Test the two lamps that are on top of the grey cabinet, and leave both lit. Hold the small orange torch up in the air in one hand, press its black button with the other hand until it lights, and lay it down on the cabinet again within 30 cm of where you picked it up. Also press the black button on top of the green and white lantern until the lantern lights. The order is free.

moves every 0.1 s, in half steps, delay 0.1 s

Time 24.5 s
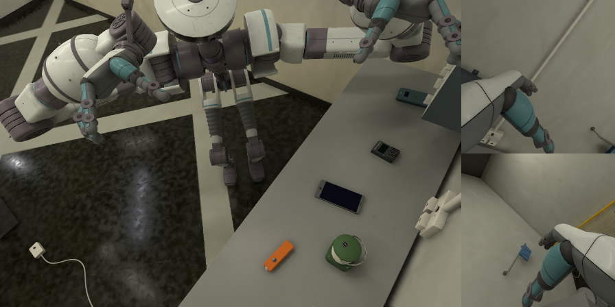C556 R437581333559515421421489440119t521486652i530630654m506630655e325621378 L563582352471527408409521535119t521513652i530370654m506370654e626655450

hold
Lt509496502i500496498m500499500
Lt546468501i502482492m500489498
Lt571431484i504471484m500472494
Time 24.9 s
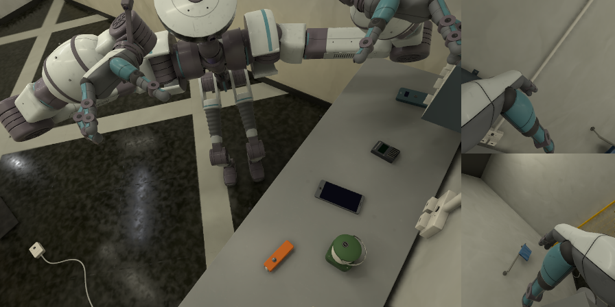C556 R437581333559515420421489440119t521486652i530630654m506630655e325621378 L563582352471527408409521535119t527511653i530369653m506369654e626655450

Lt563400459i506465476m500458485
Lt515393442i506470475m501455475
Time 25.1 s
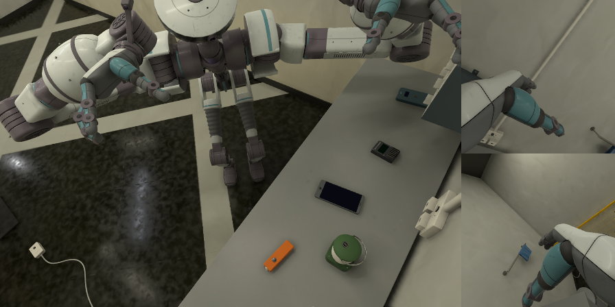C556 R437581333559515420421489440119t521486652i530630654m506630655e325621378 L563582352471527408409521535109t567485653i532353646m506357653e626655450

Lt480422454m501470478
Lt476463479i502493493m500489490
